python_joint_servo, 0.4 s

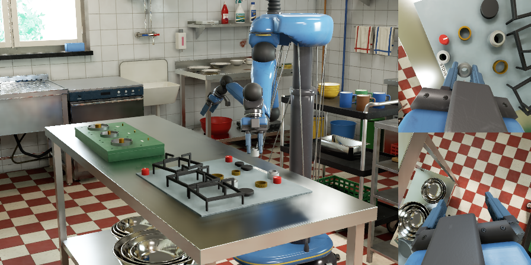R joints 26 -14 140 0 -91 0, 396 -368 35, 51 -25 -82, -43 -90 0, 94. L joints 85 34 97 -5 -109 10, 116 794 113, -4 37 -93, 99 13 0, 32. Torso joints 610. Base. Camera 112 2808 650, 10 -97 -23, -99 -10 -1
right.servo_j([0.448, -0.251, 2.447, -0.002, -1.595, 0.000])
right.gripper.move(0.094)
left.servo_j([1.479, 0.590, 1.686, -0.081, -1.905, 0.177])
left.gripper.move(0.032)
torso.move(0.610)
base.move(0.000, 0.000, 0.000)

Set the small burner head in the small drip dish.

right.servo_j([0.449, -0.252, 2.447, 0.000, -1.594, -0.001])
left.servo_j([1.309, 0.466, 1.890, -0.077, -1.939, 0.180])
left.gripper.move(0.000)
